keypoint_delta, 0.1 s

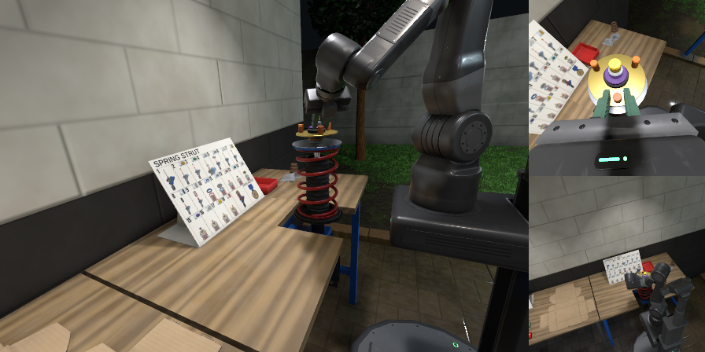R 160 86 749, -2 71 70, 100 -1 4, 24. Base. Camera 418, -2 30 95, 100 8 0

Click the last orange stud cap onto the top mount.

R500494500494501499506500500 B500500500
